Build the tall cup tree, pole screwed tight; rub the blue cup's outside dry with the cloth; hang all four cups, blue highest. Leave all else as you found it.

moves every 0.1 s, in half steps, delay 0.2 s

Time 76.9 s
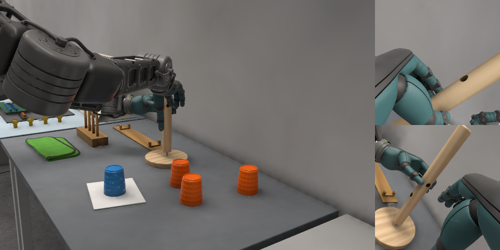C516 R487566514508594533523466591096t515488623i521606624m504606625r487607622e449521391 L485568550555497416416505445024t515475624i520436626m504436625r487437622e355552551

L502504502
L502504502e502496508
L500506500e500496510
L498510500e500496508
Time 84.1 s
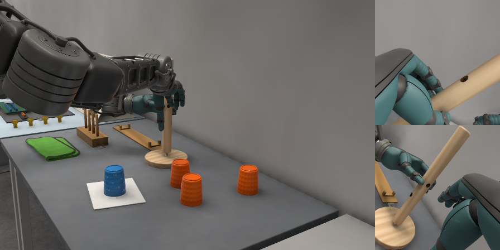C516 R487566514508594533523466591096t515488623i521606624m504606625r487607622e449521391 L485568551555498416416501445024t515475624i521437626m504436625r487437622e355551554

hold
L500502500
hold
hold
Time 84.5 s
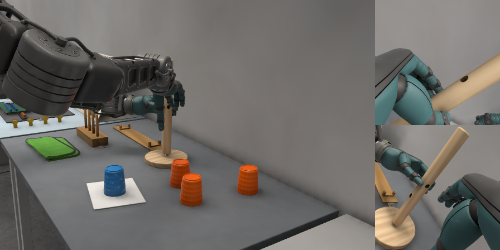C516 R487566514508594533523466591096t515488623i521606624m504606625r487607622e449521391 L485569551555498416416501445024t515475624i521437626m504436625r487437622e355551554

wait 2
L502502500
L502504500
L500506500
L500508500
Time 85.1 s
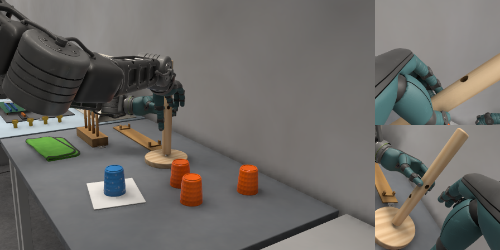C516 R487566514508594533523466591096t515488623i521606624m504606625r487607622e449521391 L485570551555498416416501445024t515475624i521437626m504436625r487437622e355551554

L500508500
L500508500
L500510500
L500500500
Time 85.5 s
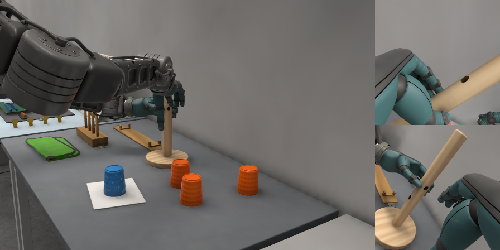C516 R487566514508594533523466591096t515488623i521606624m504606625r487607622e449521391 L485571551555498416416501445024t515475624i521437625m504436625r487437622e356551553

hold
hold
hold
hold
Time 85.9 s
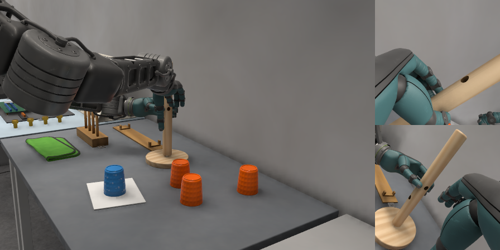C516 R487566514508594533523466591096t515488623i521606624m504606625r487607622e449521391 L485571551555498416416501445024t515475624i521437625m504436625r488437622e356551553

hold
R500478504498508502500t500508501i500493501m500492500r500492500 Lt501485496i499510497m501502500r500503499
R500454510496516504500t500512501i500488501m500488500r500488500 Lt500496499i500502499m500501500r500501500
R499426516494526504500t500513501i500486501m500488500r500488500 Lt500502500i500498500m500499500r500498500
R497410518492534504500t500512500i500489500m500488500r500488500 Lt500503500i500496500m499496500r500496500
R499400518490538506500t500512500i500489500m500488500r500488500 Lt500506500i500491500m500492500r500491500
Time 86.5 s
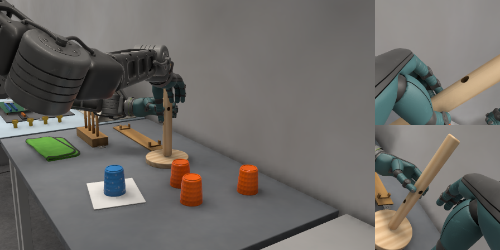C516 R487558515509595529533469589080t515499624i521594626m504595625r488595622e449521393 L485571551555498416416501445026t515477624i521436625m504436625r487436622e356551553

R499400520490538506500t500511500i500490500m500488500r500488500 L498500504t500513500i500484500m500486500r500488500
R501398520490536506500t500506500i500498500m500499500r500495500 L487498522t500508500i500488500r500487500
R499400522490534506500t501520498i500490499m500495499r500496500 L475500541502500500500t500503500r500492500
R499410528488518506500t500504500i500496500m500498500 L464506559510502504500
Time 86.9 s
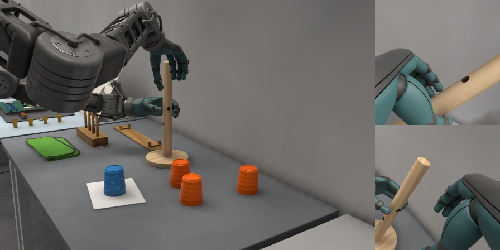C516 R487538519513597520556477579056t515512624i521582626m504583625r488582622e454521403 L484571552555498416416501445050t515487624i521421626m504423625r487423622e355551554

R499428532488498504500t501516497i500488498m500491499 L464510563518504507500
R501458528490478502500t499492500i500503500m500499500 L478512545528508509500
R501486522494466500500 L495514520532510511500
R501502518496462498500e506488506 L506516504534510513500
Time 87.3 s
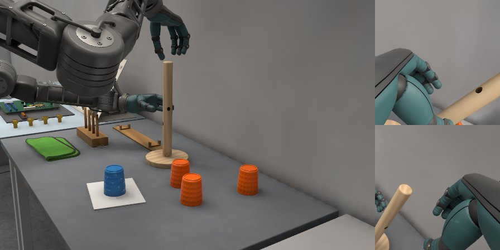C516 R486523524511599512558484580036t516525623i521573624m504577625r488580622e460517416 L478573563552510415415503448051t515486624i521420626m504421625r487420622e350551562

R501502520496462498500t500495501 L508516502536510513500
R499502520496462500500 L508516502536510513500
R499504520496462500500 L508516502536510513500
R501504520496462500500 L508516500536510513500e511472534
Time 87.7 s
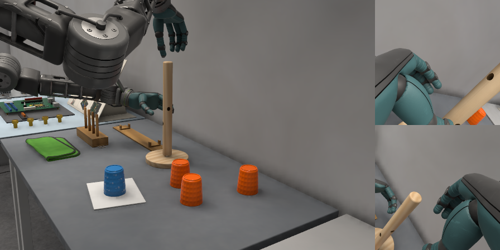C516 R486523528508599511535487593051t515514624i521580625m504580625r488580622e461515418 L479577564544535417411507456051t515486624i521420626m504421625r487420622e351546569

R501504520496462500500 L508516500536510513500
R501504520496462500500 L508516502536510513500
R499502520496462500500 L508516500536510513500
R499504520496462500500 L508516498536510513500
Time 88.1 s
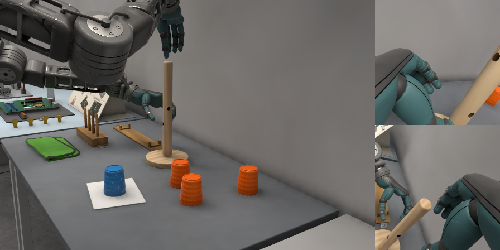C516 R486524532505599510508489599052t515513625i521580625m504580625r488580622e462514424 L480582564534559426407509464051t515486624i521420626m504421625r487420622e354541575

R499502520496462498500 L510518498536510513500
R501502520496462498500 L508518498536510511500
R501502520496462500500 L508518496536510511500
R499504520496460500500 L508518496536510513500
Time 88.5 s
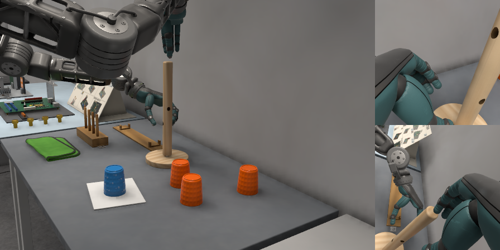C516 R486524536503600509481492598052t515513625i521580625m504580625r488580622e463512432 L481586565523578442404508473051t515486624i521420626m504421625r487420622e359535577

R499504520496460500500 L510518498536510513500
R499504520494462498500 L508520498536510513500
R499502520494462498500 L508520496536510513500
R499502520496462500500 L508520496536508513500
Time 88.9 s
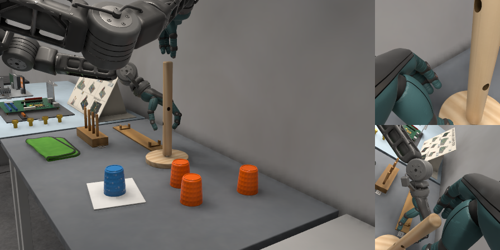C516 R486525540501600506455495589052t515513625i521580625m504580625r488580622e463509442 L482591565512592462402505481051t515486624i521420626m504421625r487420622e364531577

R501502520496462500500 L508520498536508513500
R499504520496462500500 L506516498530508511500
R499504522494462498500 L506512498522506507500
R499504522494462498500 L502506500512504504500
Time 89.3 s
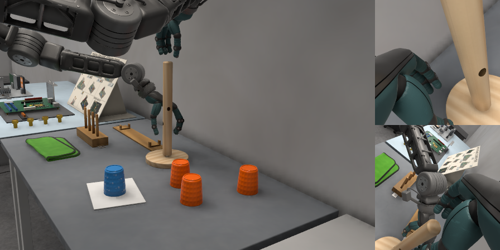C516 R486525544500600504432497574052t515513625i521580625m504580625r488580622e461503455 L484595566502599484401500488051t515486624i521420626m504421625r487420622e371527573

R499502520496464498500
R497502516496468500500
R500502512496476500500
R500500506498486500500
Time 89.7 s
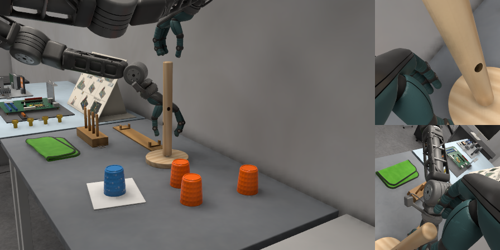C516 R486526548500600501416499554052t515513625i521580625m504580625r488580622e457494468 L484596566499599489401498490051t515486624i521420626m504421625r487420622e372526572

hold
hold
hold
R498510502t500504500i500496500m500496500r500497500 L500510492t500495500i500504500m500504500r500504500
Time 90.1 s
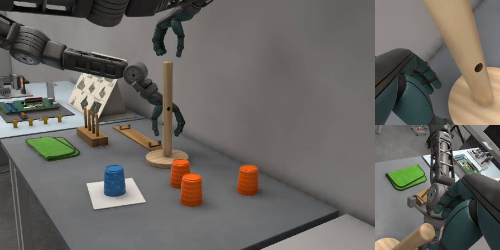C516 R486525549500600500413500549052t515513625i521580625m504580625r488580622e455491473 L484596566499599489401498490051t515486624i521420626m504421625r487420622e372526572

R496520502500500498500t501509499m500498500 L499518482t500490499i500505499m500503499
R494532500t500503499i500497500m500497500r500497500 L497528470t500496500i500504500m500503500e504506488
R496536500t501510499i500495500m500498500 L497534468500498500500t501490498i500506499m500503499
R498538500t500498500i500500501m500499500 L499536474t500502500i500500501m500501500
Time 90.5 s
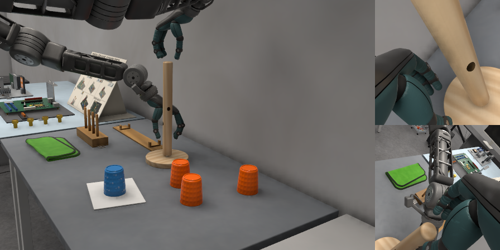C516 R485529549501600500413500549042t515519624i521576625m504577625r488577622e455493472 L483599562499599489401498490040t515479624i521425625m504424625r487423622e372527571

R500534500i500501500 L499536480i500499500
R500530498 L498530490m500499501
R500522500 L500520496
L500510500
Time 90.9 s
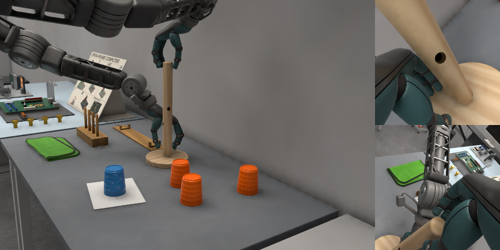C516 R485536549500600500413500549043t515518624i521576625m504576625r488577622e455497471 L483606558499599489401498489041t515481624i521425625m504425625r487424622e374529566

hold
R500500500
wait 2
L500508502
L500514502
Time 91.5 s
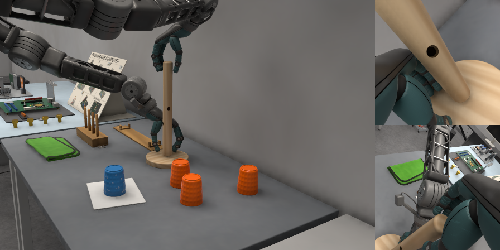C516 R485538549500600500413500549043t515518624i521576625m504576625r488577622e455498471 L483607558500599489401499489041t515481624i521425625m504425625r487424622e374530566

L498518500m500498501
L494522500
L492528500m500495502
L492534500t500500501m500494503
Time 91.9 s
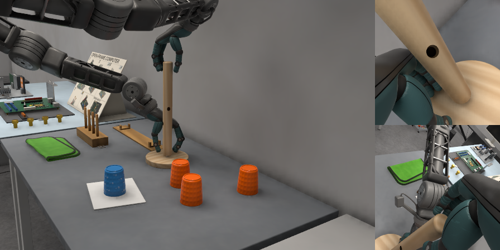C516 R485537549501600500413500549043t515518624i521576625m504576625r488577622e455498471 L484607558500599489401499489040t515482624i521425625m504428623r487424622e375529564

L490536500t500499501m500492504
R498502498 L486540500t500497501i500498501m500491504
Lm500489504
Lt500495501i500497501m500487504
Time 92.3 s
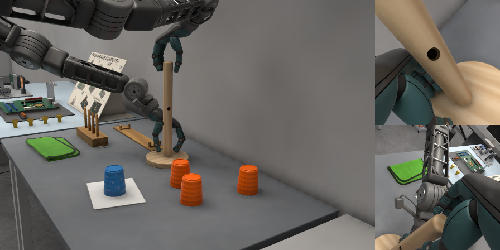C516 R486537549501600500413500549043t515518624i521576625m504576625r488577622e455498471 L485607558500599489401499489042t515485624i521426625m504431623r487424622e376529563

Lt500494500m500486504
Lt500493500m500485504
Li500496500m499484504
Lt500493500m499483504
Lt500493500
Rt500505500i500494500m500495500r500494500 Lt500492500m499482505
R498500494t500511500i500488500m500489500r500488500 Lm499481505
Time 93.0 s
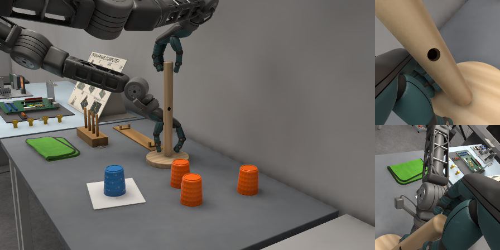C516 R485537549501600500413500549043t515518624i521576625m504576625r488577622e455498471 L485607558500599490401499489043t515484625i521424625m504429624r487424622e376529563

R500500492t500511500i500488500m500489500r500488500
R500502492500502500500t500510500i500490500m500489500 Lt500492499i500501500m499480504
Rt500497500i500499500m500499500r500494500 Li500502500m499479505
R498502496500504500500t501508498i500494498m500498499r500497500 Lt500491499m499479505
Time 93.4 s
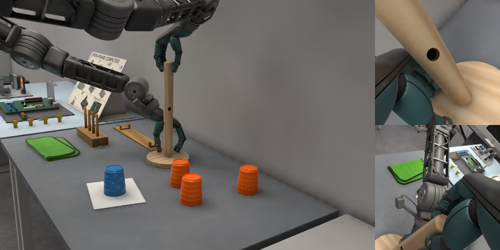C516 R486537549501600500413500549024t515527624i521566626m504566626r488564622e455498470 L485607558500599490401499489043t515483625i521423625m504428624r487424622e376529563

R498502498498508500500t502521493i499488495m500495497 Lm499478505
R500502498500532500500t503530489i499483494m500492497
R500500498500560500500 Lm499477505
R498500496500582500500t504529489i499483494m501491497r500498500
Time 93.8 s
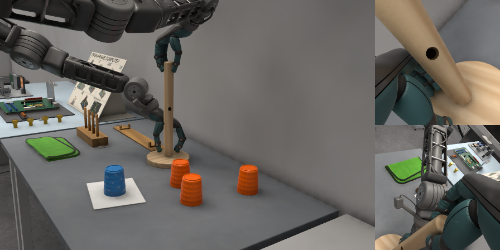C516 R486537549501600500418501557022t514528624i521564625m504565625r488561622e456501467 L485607559500599490401499489042t515482624i521424625m504427624r487424622e376529563

R498500498500590500500i499482494
R498500498502594500500 Lt500492499
R498498496502594500500
R498498496502594500500 L482540497m500478504
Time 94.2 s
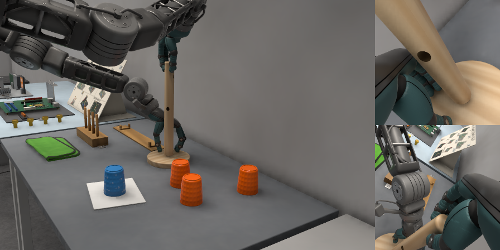C516 R486538549501600499465501594021t514529623i521565625m504566625r488559622e460512450 L486607559501600490401500489041t515481624i521424625m504426624r487424622e376529563

R498498496502594502500
R498498498500594502500
R498498498500594500500 Lt500494500
R498498498500594500500 Lm499480505
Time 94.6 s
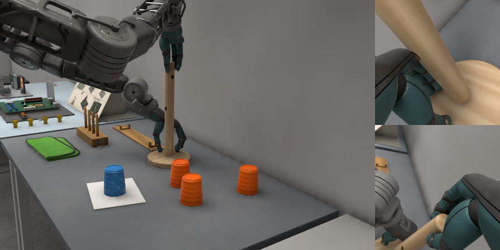C516 R486538549500600500530501595021t514530623i521565626m504567626r488559622e460517442 L486607558501600490401500489041t515480624i521424625m505424624r487424622e375529563

R498500498500594500500 L482540499t501495500m498481505
R498500498498596502500 Lt501496500
R498500498498596502500
R496500496498596500500 Lt501497500m498482504
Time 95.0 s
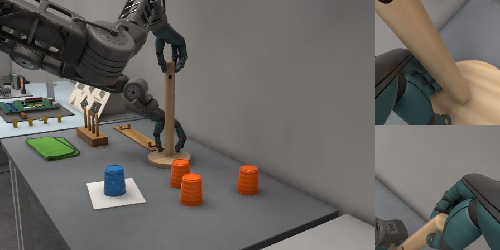C516 R486538549499600501582500557021t515530623i521566626m504567626r488559622e457519448 L486607558502599490401501489040t514479624i521424625m505424625r487424622e375529563

R496500496498594500500
R498500498496594502500 Lt502498500
R496500498498594502500
R490502500498594502500 Lm497483505
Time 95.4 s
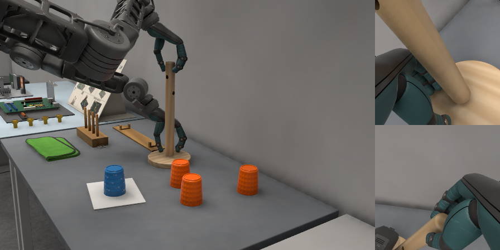C516 R487538550499600501600501495021t516530623i521566626m504567626r488559622e452518463 L486607558502599490401501489040t514479624i521424625m505424625r487424622e376529563

R492502500498594502500 Lt502499501m497484505
R498502494496596502500
R494502496498592504500 Lt503499500
R494500496500584502500
